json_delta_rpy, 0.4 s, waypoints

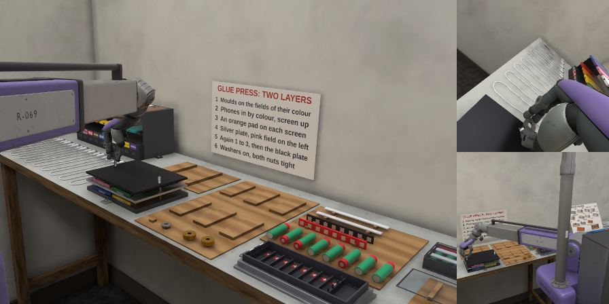R 654 491 890, 1 4 -100, 0 100 4, 15, tips 15 31 121, 24 60 122, 7 63 123, -8 29 64, -17 31 57. Base. Camera 0 -559 1237, 71 65 -27, 68 -74 2

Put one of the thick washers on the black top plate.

{"arm": {"position": {"x": -0.4, "y": -1.8, "z": -1.6}, "rotation": {"roll": 0.1, "pitch": -0.5, "yaw": 0.0}, "grip": 0.01, "thumb": {"thumb_x": 0.9, "thumb_y": 4.7, "thumb_z": -0.8}, "index": {"index_x": -1.1, "index_y": -0.6, "index_z": -0.1}, "middle": {"middle_x": -1.0, "middle_y": -4.2, "middle_z": -2.0}, "ring": {"ring_x": -0.3, "ring_y": -0.4, "ring_z": -0.7}, "little": {"little_x": 0.7, "little_y": 0.0, "little_z": 0.5}}, "base": {"forward": -0.1, "left": 0.1, "turn_left": 0.0}}
